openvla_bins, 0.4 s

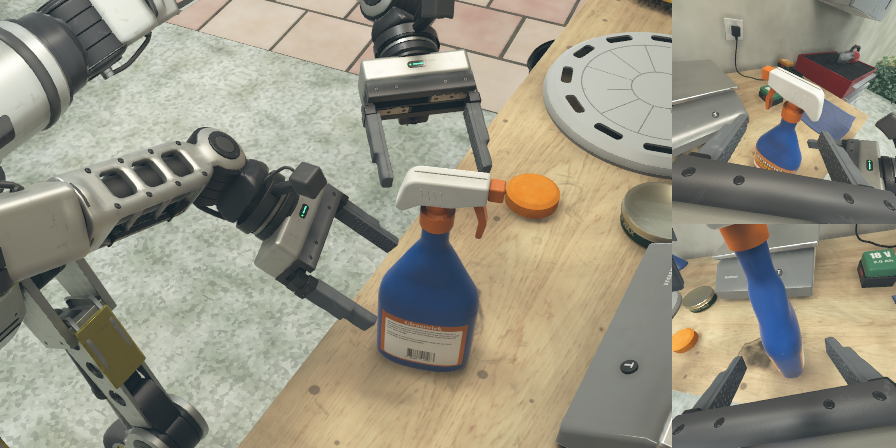R 40 56 880, 80 54 26, -25 69 -68, 100. L 98 -56 829, 16 90 -41, -99 13 -11, 88. Camera 778, -1 -70 -71

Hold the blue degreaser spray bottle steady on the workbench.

161 150 139 128 128 128 232 128 128 128 128 128 128 204
